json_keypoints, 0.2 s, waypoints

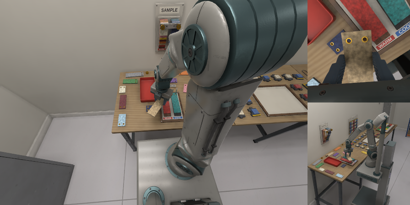R 374 71 141, 5 1 -100, -59 -81 -4, 47. Base. Head -5 56. Camera -6 143 696, 56 -5 -83, -9 -100 0
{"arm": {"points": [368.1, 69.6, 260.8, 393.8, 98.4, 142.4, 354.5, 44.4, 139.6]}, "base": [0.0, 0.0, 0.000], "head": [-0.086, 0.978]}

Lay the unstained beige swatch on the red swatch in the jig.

{"arm": {"points": [418.7, 36.7, 268.2, 432.6, 69.7, 150.2, 414.7, 15.9, 146.7]}, "base": [-0.1, 0.0, 0.001]}
